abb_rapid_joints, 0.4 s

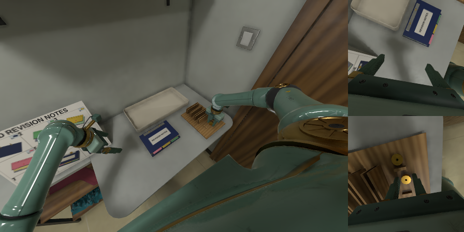R joints 55 63 -91 67 103 -59 104, 394 -514 27, -2 0 -100, -99 -13 2, 33. L joints 37 21 -38 98 83 -107 5, 479 81 186, 15 -41 -90, -95 -30 -2, 110. Torso joints 409. Base. Head -31 50. Camera 110 -40 681, 55 -33 -77, -51 -86 0
T_ROB_R: MoveAbsJ [55.0,62.8,-91.3,67.2,102.6,-59.3,104.5], vmax, fine, tool0;
T_ROB_R: g_MoveTo 33.0;
T_ROB_L: MoveAbsJ [37.0,20.8,-37.7,98.4,83.3,-106.7,4.8], vmax, fine, tool0;
T_ROB_L: g_MoveTo 110.0;
Set_torso [408.6];
Set_base [0.0,0.0,0.0];
Set_head [-30.8,50.0];

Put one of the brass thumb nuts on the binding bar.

T_ROB_R: MoveAbsJ [54.6,62.4,-91.3,66.6,102.5,-58.8,104.1], vmax, fine, tool0;
